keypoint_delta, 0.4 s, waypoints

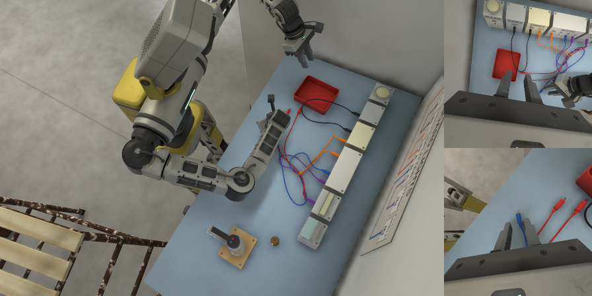R 13 1218 631, -17 88 43, 93 0 37, 27. L 160 1005 754, 36 90 -27, -60 0 -80, 27. Base. Camera 1274, -13 91 40, 99 14 0

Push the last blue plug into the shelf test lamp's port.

R498539510504500502495500499 L500500500 B500500500
